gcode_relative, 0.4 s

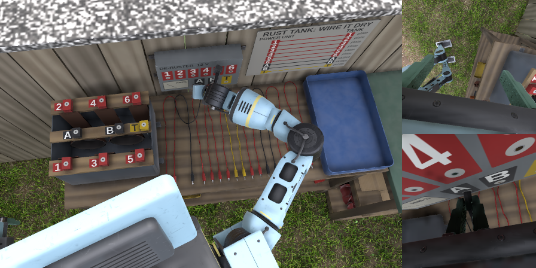R 621 -407 947, 59 1 -81, -35 -90 -26, 12. L 356 317 1101, 0 -1 -100, 93 -36 0, 110. Base. Camera 123 -149 2075, 28 -15 -95, -45 -89 1

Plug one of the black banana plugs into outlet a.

T1 G91 G1 X0.3 Y0.1 Z-0.1 A0.0 B0.0 C0.0 S26.5
M100 (base) -0.3 0.1 0.0
